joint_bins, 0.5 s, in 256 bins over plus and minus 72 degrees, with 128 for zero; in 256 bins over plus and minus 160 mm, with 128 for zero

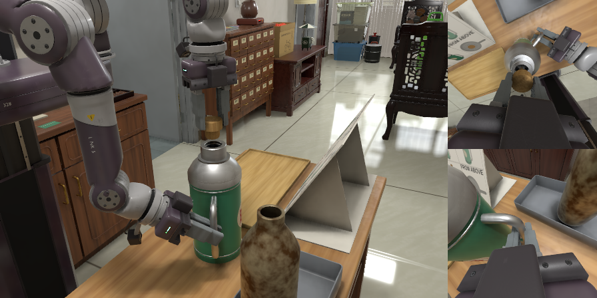R joints -19 64 41 73 -22 -53 3, 513 37 113, 62 53 -58, 64 -77 -3, 13. L joints -10 24 28 89 -1 38 -24, 466 122 320, 0 0 -100, -56 -83 -1, 39. Torso joints 876. Base. Camera 838 -469 565, -46 79 -40, 87 49 -3

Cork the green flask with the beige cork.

128 128 128 128 128 128 128 0 129 131 130 127 129 123 127 81 128 128 128 128
